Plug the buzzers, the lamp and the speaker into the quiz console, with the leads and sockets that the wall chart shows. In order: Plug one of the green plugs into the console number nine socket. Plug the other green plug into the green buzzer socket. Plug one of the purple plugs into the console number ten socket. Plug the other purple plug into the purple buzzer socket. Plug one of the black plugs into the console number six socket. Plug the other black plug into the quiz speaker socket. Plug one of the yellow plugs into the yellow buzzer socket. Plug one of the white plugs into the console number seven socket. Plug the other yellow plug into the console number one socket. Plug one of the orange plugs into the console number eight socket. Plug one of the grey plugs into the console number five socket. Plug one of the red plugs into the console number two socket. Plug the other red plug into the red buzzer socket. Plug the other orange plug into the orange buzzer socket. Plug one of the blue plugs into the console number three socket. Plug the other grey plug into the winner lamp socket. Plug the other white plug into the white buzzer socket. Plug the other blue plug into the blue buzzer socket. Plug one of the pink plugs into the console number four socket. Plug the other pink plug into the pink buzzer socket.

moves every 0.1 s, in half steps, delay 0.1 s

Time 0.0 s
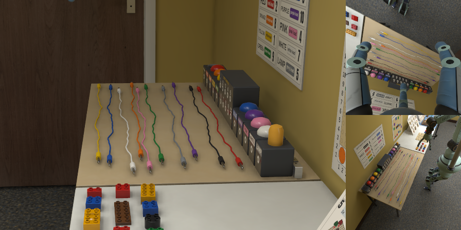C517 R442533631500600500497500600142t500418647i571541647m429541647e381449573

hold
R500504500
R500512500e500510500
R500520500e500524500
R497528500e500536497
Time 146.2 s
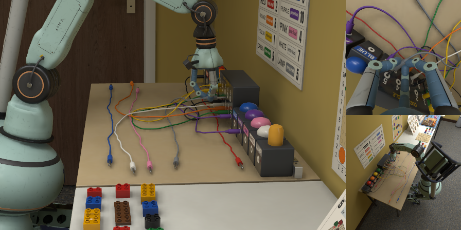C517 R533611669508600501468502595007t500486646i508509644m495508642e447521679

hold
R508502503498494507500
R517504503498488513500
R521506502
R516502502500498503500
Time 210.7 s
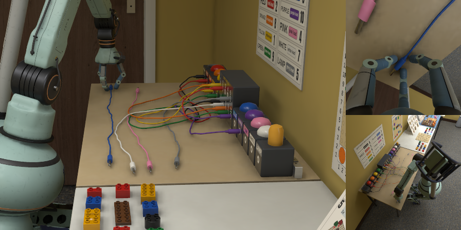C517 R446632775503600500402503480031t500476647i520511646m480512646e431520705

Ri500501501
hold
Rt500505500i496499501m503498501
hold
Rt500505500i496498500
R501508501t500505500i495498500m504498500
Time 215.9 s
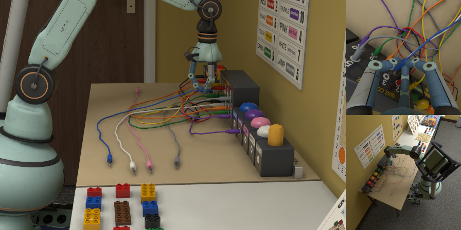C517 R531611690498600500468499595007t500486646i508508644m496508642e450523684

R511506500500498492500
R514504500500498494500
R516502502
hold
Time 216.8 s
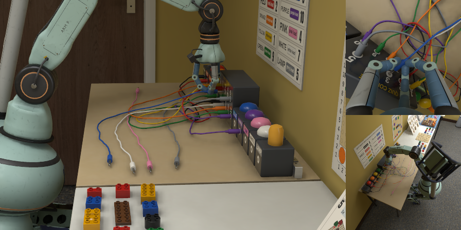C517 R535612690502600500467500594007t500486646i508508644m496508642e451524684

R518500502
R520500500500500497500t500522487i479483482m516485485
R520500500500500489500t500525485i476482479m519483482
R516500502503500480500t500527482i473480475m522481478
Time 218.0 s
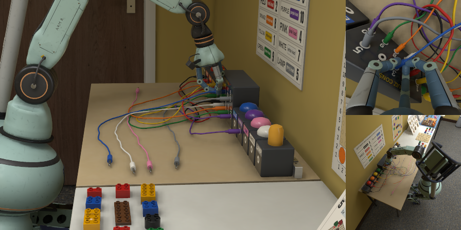C517 R541612691527596503468507595007t500487646i508509644m498509642e444519684

hold
R500498500500500497500t500526483i474481477m520484480
R497498500500500494500t500513492i488489490m507492492
R496498501502500493500t500496499i505499501m491502502
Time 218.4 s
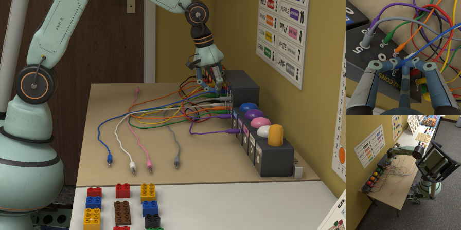C517 R541612691528596503468507595007t500486646i508509643m497509642e443519684

R494500503500500492500t500490501i512503503m484506504
R494500503502500490500t500490501i513504503m485505505
R493498501502500490500t500492501i514504503m488502503
R489486497t500497501i506502502m494500502
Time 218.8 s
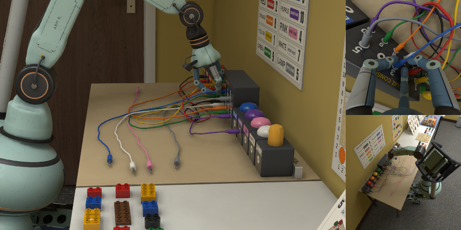C517 R540612691534594504469508595027t500477646i518511646m483513646e440518684

R483474494501502499500t500501500i502500500
R478468480503512503500i499500500
R475470466507522507500t500501500
R476482449510528507500i499500500
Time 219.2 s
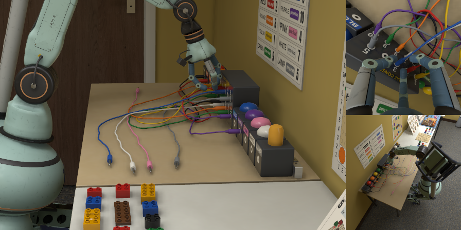C517 R536606688535594503475506597032t500476647i521512647m479512647e434516683

R477494436511532509500
R480504430510534510500
R485510429508534511500
R486514428508534511500
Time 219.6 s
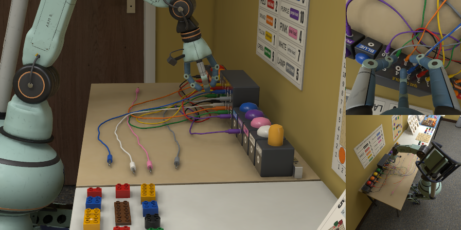C517 R531605674529596503498497600032t500476647i521512647m479512647e432515682

R486514428508536509500
R486514428508536509500
R485514429507534510500
R486514428507534510500
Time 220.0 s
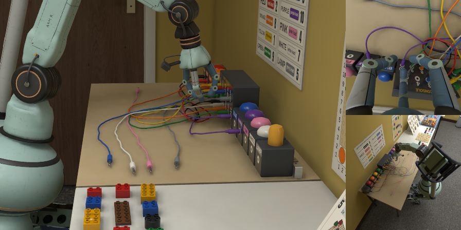C517 R528608659523597503524491597032t500476647i521512646m479512647e436516680

R486514428504534510500
R485514429504536510500
R485514429503536509500
R483514427503536509500
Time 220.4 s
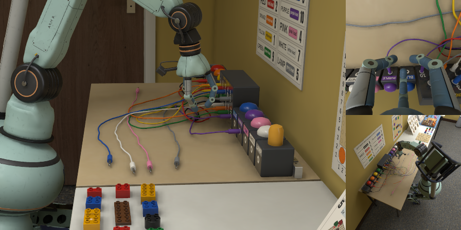C517 R525611643517599502549490586032t500476647i521512647m479512647e440517676

R486514428504536510500
R487514429504534510500
R486516428503534509500
R485514429501536507500
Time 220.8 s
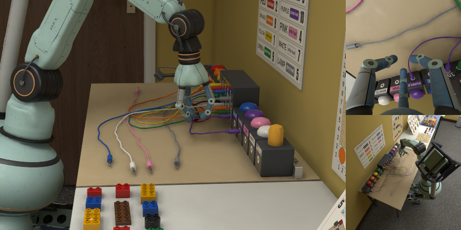C517 R521615627510599502571491570032t500476647i521512646m479512647e446520670

R485514429500536508500
R485514429501534510500
R486516428500536508500
R485516429500536508500
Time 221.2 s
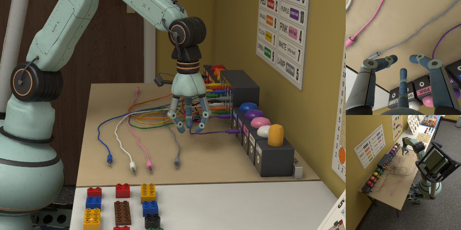C517 R518618612504600502587496549032t500476647i521512647m479512647e451523662

R485514429498534510500
R487512437498530507500
R490512449497526506500
R489508463498518504500
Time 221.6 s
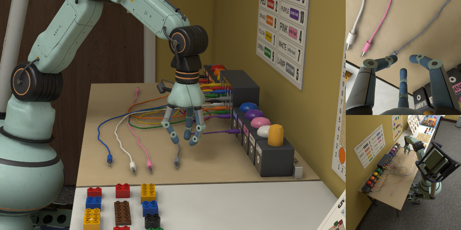C517 R515620597498600501597501526032t500476647i521512647m479512647e456528653

R495504477500510503500
R499502490499506501500
hold
hold
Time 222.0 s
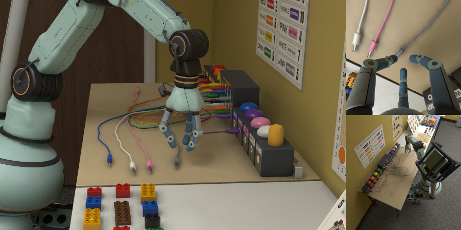C517 R514621593496600501598503518032t500476647i521512647m479512647e457530649

hold
R494510500500504500500
R492520500500508500500
R490530498500512500500
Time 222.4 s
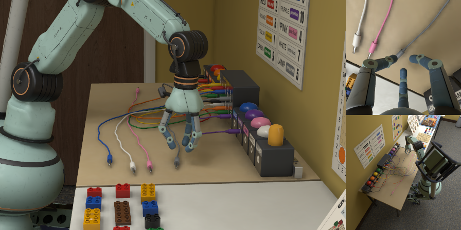C517 R513623593496600500599503516032t500476647i521512646m479512647e457530650

R489536500500516500500
R492536500500512500500
R497530500500506500500
R500520500
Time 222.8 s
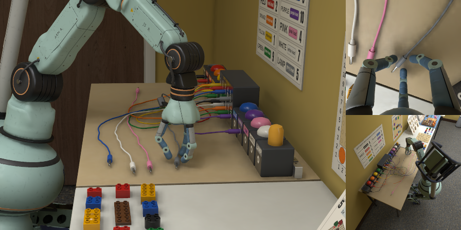C517 R511630593496600501600504507032t500476647i521512646m479512647e458531649

R500512500
R499508501
hold
hold
Rt500505500i496498500m504498500
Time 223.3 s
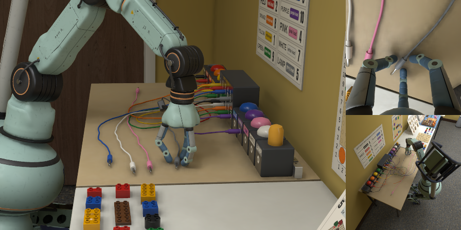C517 R512632593497600500600503507031t500476647i520512646m479512646e459532648

hold
Rt500505500i496498500
Rt500505500i496498501m504498501
Rt500505500i497498501m503498501
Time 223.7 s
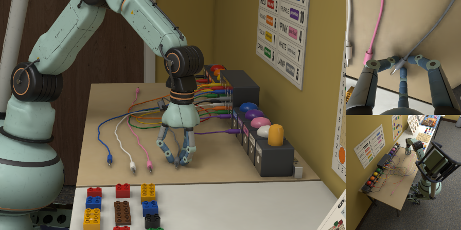C517 R512632593497600500600503507023t500481647i517510646m483510646e459532648

Rt500505500i497498501m503498501
Rt500501500i495497500m505497500
R499508499501500501500t500507497i492495496m508495496
Rt500518489i478487485m522487485
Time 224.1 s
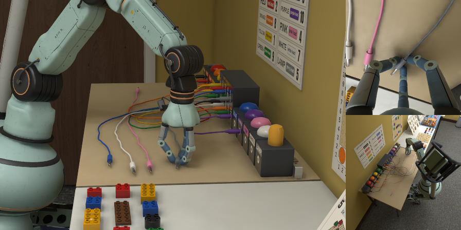C517 R512631593497600501600503507018t500484648i515509647m485509647e459532648

Rt500529481i468481473m531481474
Rt500531478i467479470m529481473
Rt500530479i470478472m522481479
Rt500529480i472477473m520480480
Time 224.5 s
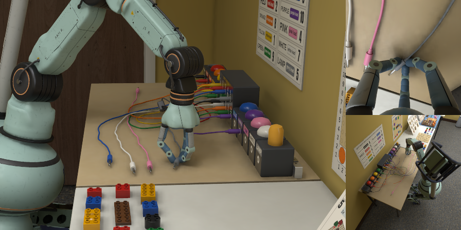C517 R511632593497600501600503507008t500487645i509509644m496508642e459532648

Rt500528481m519479480
hold
R504496499i473476474m518478481
R507482496
R509470495500494500500i476477477m515479484
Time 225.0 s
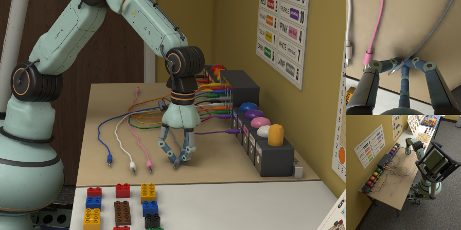C517 R512631593496600501600503507007t500487645i508509644m496508642e459532648

R511468495500484500500t501523486i483480484m508483490
R513474493501474499500t501522487i483480485m507483492
R513476493501466499500t501524485
R513478493501464499500i483481485m506483492
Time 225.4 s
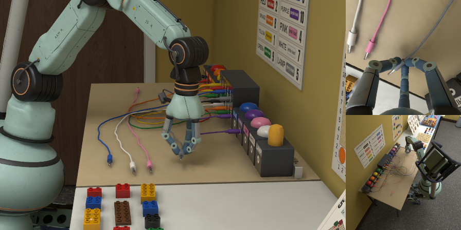C517 R514626592497600501598503518007t500486646i509508644m495507642e459532648

R513478493500464500500
R514478492500464500500t501526484i484480485m506483492
R516480490501464499500
R516484490501466499500t501526483m505483492
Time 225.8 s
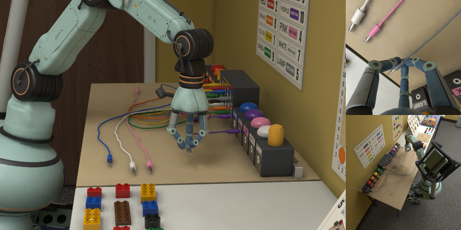C517 R517620590497600501588502547007t500486646i509508645m495507643e459532647

R517486489501464499500
R519486488500464500500t501527482m504483493
R520488486500464500500
R520490486501464499500t501528482i485479485m503482494
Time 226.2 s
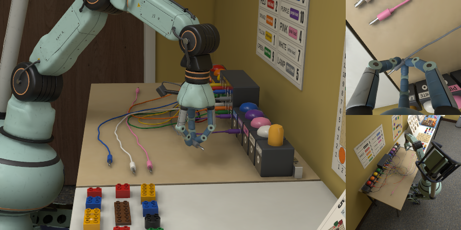C517 R521617587498600500573501569007t500486646i509508645m495507643e461534645

R519494485501464499500
R519494485500464500500t501528481m502482494
R522496485500464500500t500522488i479485483m517486485
R523498486501464499500
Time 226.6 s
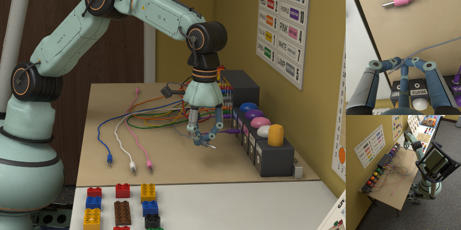C517 R525615584498600501551501586007t500486646i509508645m494507643e463538642

R523502486501464499500
R523504486499464499500
R521506488499464499500
R523506489500464500500
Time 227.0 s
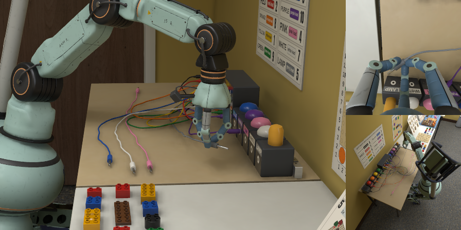C517 R531616581498600500526500597008t500486646i508509644m495507643e466543638

R523508489501466499500
R523510492501464499500
R521512493499464499500
R521514493499464499500
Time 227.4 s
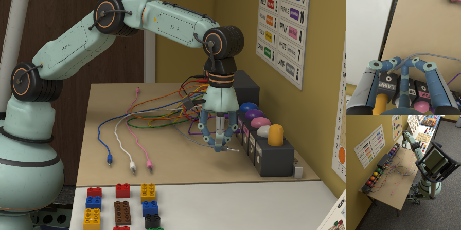C517 R535618579499600500499500600008t500486646i508509644m495507643e469548635

R521514493500464500500
R520516495500466500500
R518516496501472499500
R520514498500480497500
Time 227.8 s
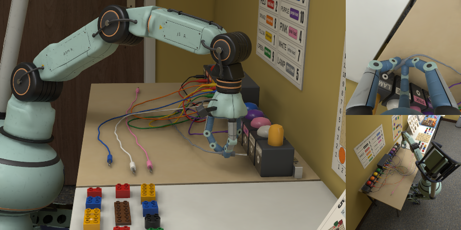C517 R540621578499600500474500596008t500486646i508509644m495507643e472554632

R518516499
R514514500
hold
R501502499
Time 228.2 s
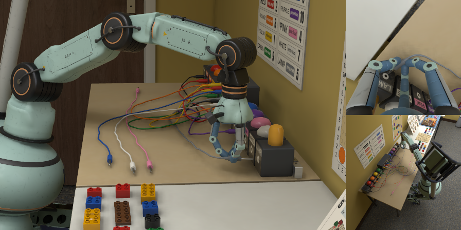C517 R543624578500600500468500595008t500486646i508509644m495507643e474558631

hold
hold
R508502500500494497500
R517504500500488494500
R520504500
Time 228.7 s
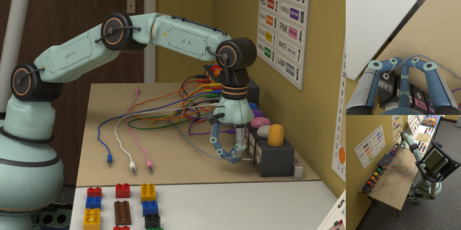C517 R544624578501600500466500594008t500486646i508509644m495507643e475559631

R517500500
R510500502
hold
R500500500
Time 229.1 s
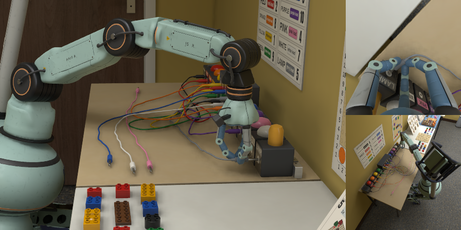C517 R547624578502600500463501593008t500486646i508509644m495507643e476562630

hold
R501500499
R508500500
R516500502
R518500502
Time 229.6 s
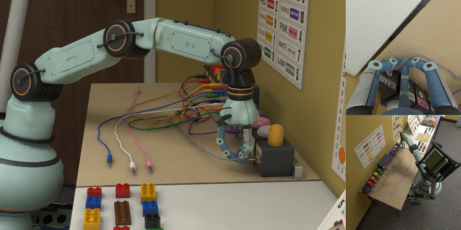C517 R548624578502600500463501593008t500486646i508509644m495507643e477563629

R520500500500500497500t500524486i478483482m518485484
R521502502502498490500t500526484i474481478m520483481
R516500502503498480500t500529481i472479474m523481477
R517498503502500476500t500529480i470477471m524479475
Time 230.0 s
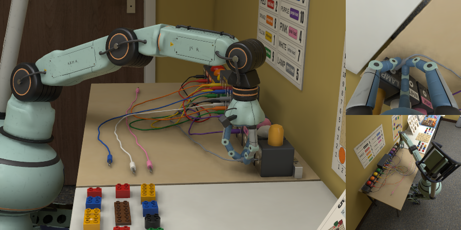C517 R551625578505600501463501593008t500487646i509510645m496508643e478567628

R520498503501500475500
R520500503502500476500m523479475
R516498502502500479500
R507498502500500486500i471477473
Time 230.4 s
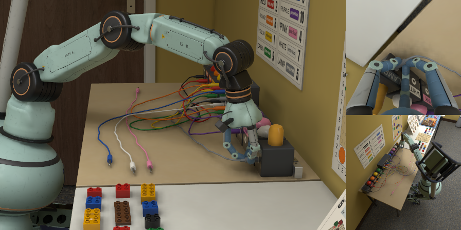C517 R554625579521598502463506593008t500487646i508510644m497509643e474557631

R499498501
R499498501
hold
hold
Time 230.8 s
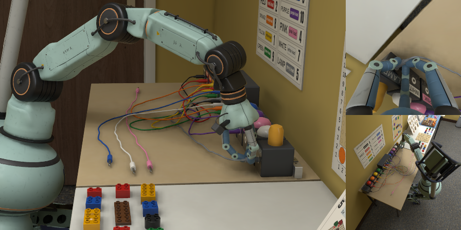C517 R553625579526597502464507593007t500487646i508510644m497508643e472553633

R500498500500500497500t500516491i484488489m513489489
R499498501500500494500t500499500i499500500m501500500
R496498501500500492500t500498500i502501500m498501500
R496500501500500492500t500496500i503502500m496502500
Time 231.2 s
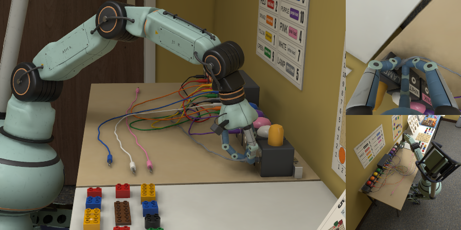C517 R553625579529596502464508593009t500485646i508510644m496509643e471551633

R494502503502500490500t500493499i507502500m491504501
R491498503502500490500t500492500i508501502m489503503
R487486501i508501502m489502503
R483476500501502499500t500498501i506500502m492500503
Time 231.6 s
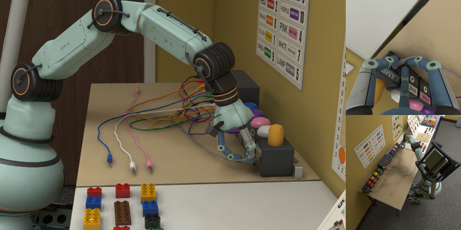C517 R552624579535594503465510593024t500477646i515512645m487512645e468547635

R475472499506512503500i504500501m495500501
R467472501508522506500
R462476501508528509500m498500500
R458482502510532510500i501500500
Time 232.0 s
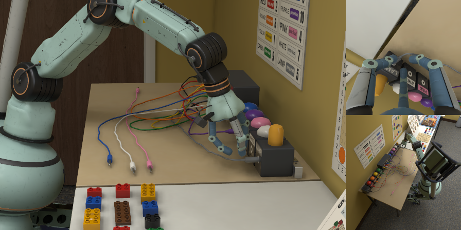C517 R547619579534594503473506596030t500476647i519512646m481512646e465543636

R453490503511534512500
R450494503510534510500
R453498503508534509500
R450502503510534510500
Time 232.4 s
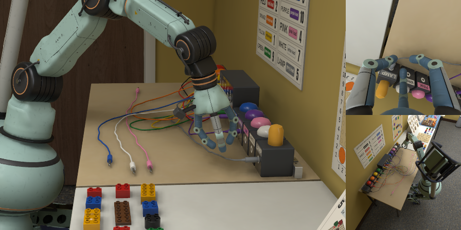C517 R536616580527596502500497600031t500476647i520512646m480512646e461537639

R450504503510534510500
R453504503507534510500
R452504505507534510500
R452504505507534510500
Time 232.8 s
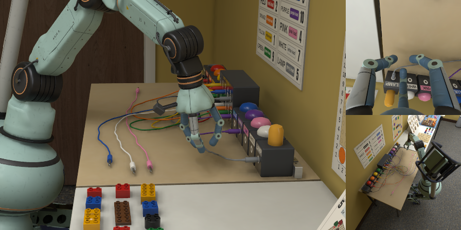C517 R526617580522598502524492597031t500476647i520512646m480512646e457533642

R453504503507534510500
R453504503505534509500
R450504503504534510500
R450504503504534510500
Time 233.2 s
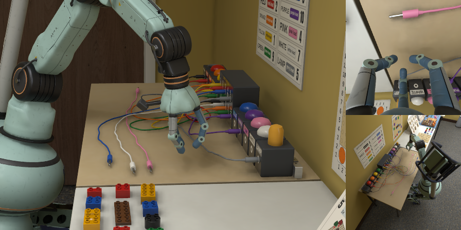C517 R514618581515599502551490585031t500476647i520512646m480512646e454530644

R452504502504534510500
R452506502504534510500
R450506503503536509500
R450504503501536510500
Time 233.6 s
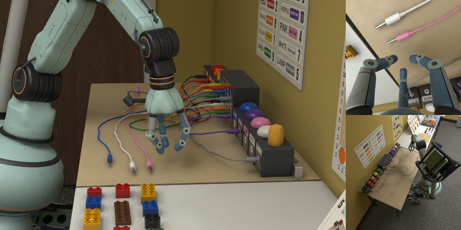C517 R503619582509600502572492569031t500476647i520512646m480512646e451527646

R452504505501534510500
R453504503501534510500
R450504503501536510500
R450506503501534510500
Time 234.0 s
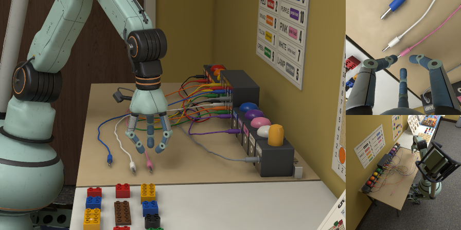C517 R492620582503600501588497547031t500476647i520512646m480511646e448524649

R458504502500530508500
R466504502500526506500
R476504501498518504500
R484502501498510504500
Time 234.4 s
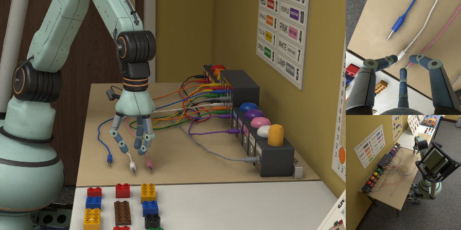C517 R484621583498600501596501528031t500476647i520512646m480511646e445523650

R493500501500504503500
hold
hold
R503510500
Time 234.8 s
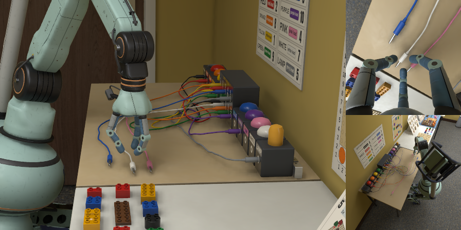C517 R482621583496600501597503524031t500476647i520512646m480511646e445522650

R507522502
R508532503
R510536504
R506534503
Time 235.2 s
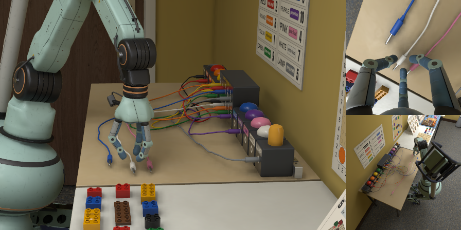C517 R483627584496600501597504524031t500476647i520512646m480511646e446523649

R501530501
R500520500
R500512500
R500508500
